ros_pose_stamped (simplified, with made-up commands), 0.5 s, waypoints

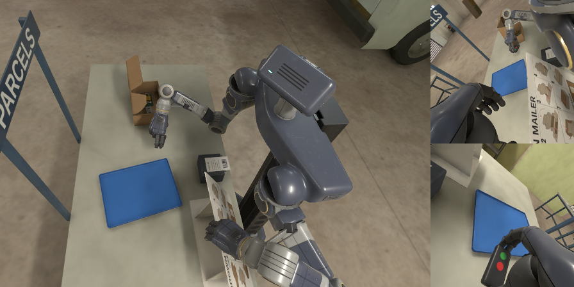R 393 -269 100, 8 5 -100, 29 96 7, 67, tips 15 6 125, 24 87 125, 6 87 125, -10 42 56, -22 41 51. L 240 303 378, 0 0 -100, -50 86 0, 61, tips 15 -9 124, 21 -85 125, 4 -85 125, -13 -85 122, -27 -87 109. Base. Camera 418 474 1117, -22 -55 -80, -97 18 15
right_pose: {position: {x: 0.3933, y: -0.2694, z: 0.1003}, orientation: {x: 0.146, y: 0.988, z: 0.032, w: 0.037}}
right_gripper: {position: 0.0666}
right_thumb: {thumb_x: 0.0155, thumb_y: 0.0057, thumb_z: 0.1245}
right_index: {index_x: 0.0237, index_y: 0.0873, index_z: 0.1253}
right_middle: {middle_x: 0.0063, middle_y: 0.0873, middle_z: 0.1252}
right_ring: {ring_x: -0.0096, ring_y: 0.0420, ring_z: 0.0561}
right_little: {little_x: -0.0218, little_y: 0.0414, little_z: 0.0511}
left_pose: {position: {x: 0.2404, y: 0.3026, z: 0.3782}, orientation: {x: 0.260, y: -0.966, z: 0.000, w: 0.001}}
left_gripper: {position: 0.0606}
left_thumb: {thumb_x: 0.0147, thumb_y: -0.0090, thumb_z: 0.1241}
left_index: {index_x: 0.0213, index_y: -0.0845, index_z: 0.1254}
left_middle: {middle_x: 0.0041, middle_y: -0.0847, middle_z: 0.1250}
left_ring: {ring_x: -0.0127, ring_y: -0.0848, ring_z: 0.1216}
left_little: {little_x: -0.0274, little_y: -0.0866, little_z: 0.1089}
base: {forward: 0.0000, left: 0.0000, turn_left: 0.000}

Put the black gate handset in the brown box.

right_pose: {position: {x: 0.3647, y: -0.4243, z: 0.1233}, orientation: {x: 0.422, y: 0.906, z: 0.017, w: 0.025}}
right_gripper: {position: 0.0520}
right_thumb: {thumb_x: 0.0163, thumb_y: 0.0283, thumb_z: 0.1226}
right_index: {index_x: 0.0226, index_y: 0.0755, index_z: 0.1244}
right_middle: {middle_x: 0.0055, middle_y: 0.0755, middle_z: 0.1232}
right_ring: {ring_x: -0.0098, ring_y: 0.0414, ring_z: 0.0564}
right_little: {little_x: -0.0215, little_y: 0.0414, little_z: 0.0511}
left_pose: {position: {x: 0.2404, y: 0.3023, z: 0.3783}, orientation: {x: 0.260, y: -0.966, z: -0.001, w: 0.001}}
left_gripper: {position: 0.0608}
left_thumb: {thumb_x: 0.0148, thumb_y: -0.0088, thumb_z: 0.1242}
left_index: {index_x: 0.0212, index_y: -0.0844, index_z: 0.1253}
left_middle: {middle_x: 0.0042, middle_y: -0.0846, middle_z: 0.1250}
left_ring: {ring_x: -0.0127, ring_y: -0.0846, ring_z: 0.1216}
left_little: {little_x: -0.0277, little_y: -0.0874, little_z: 0.1090}
